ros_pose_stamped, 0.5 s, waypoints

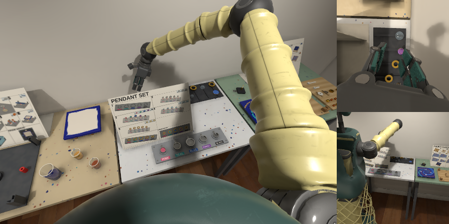R 874 -42 997, 3 40 -92, 97 -24 -8, 44. Base. Head -16 51. Camera 123 -22 1637, 60 -17 -78, -28 -96 0
pose: {position: {x: 0.8738, y: -0.0416, z: 0.9965}, orientation: {x: -0.776, y: -0.597, z: -0.135, w: 0.154}}
gripper: {position: 0.0440}
base: {forward: 0.0000, left: 0.0000, turn_left: 0.000}
head: {pan: -0.282, tilt: 0.892}

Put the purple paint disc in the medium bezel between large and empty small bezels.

pose: {position: {x: 0.9159, y: -0.0305, z: 0.8916}, orientation: {x: -0.678, y: -0.691, z: -0.194, w: 0.161}}
